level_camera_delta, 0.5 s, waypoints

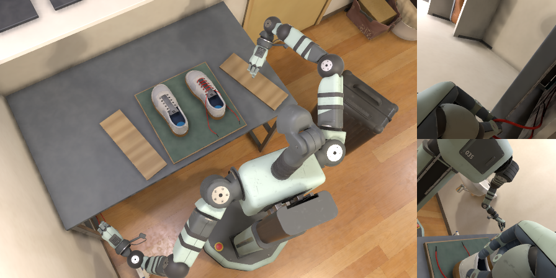R 274 1287 770, -10 97 -24, -44 -26 -86, 9, tips 13 24 105, 13 54 105, 5 37 63, -8 34 56. L -338 1519 182, -64 54 54, 41 84 -35, 0, tips 13 -35 105, 14 -42 105, 5 -37 56, -8 -35 50. Base. Camera 2260, 6 94 35, 100 -6 0

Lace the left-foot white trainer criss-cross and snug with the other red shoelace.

R502500504501524499501t500499500i500501500m499500500r500499499 L504410520500516500500t501493498i501507498m500500500r500500500 B500500500
